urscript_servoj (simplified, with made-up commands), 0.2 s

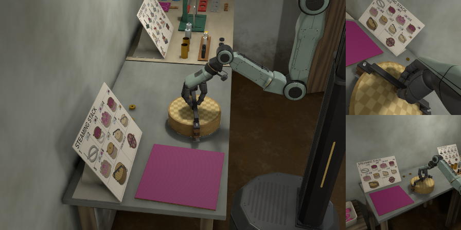R joints -8 -5 125 7 -83 -9, 505 104 115, 1 1 -100, 95 32 1, 16, tips 20 37 148, 31 72 150, 8 72 149, -13 52 68. Torso joints 698. Base. Camera 176 1644 1214, 22 -77 -60, -96 -27 0
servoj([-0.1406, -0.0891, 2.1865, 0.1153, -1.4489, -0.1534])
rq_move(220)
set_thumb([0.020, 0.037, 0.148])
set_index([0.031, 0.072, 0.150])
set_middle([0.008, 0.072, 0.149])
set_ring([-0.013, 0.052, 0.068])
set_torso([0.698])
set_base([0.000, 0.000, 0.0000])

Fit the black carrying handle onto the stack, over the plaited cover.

servoj([-0.1419, -0.0912, 2.1801, 0.1147, -1.4400, -0.1534])
rq_move(253)
set_thumb([0.020, 0.045, 0.147])
set_index([0.030, 0.069, 0.149])
set_middle([0.008, 0.067, 0.148])
set_base([0.000, 0.000, -0.0003])
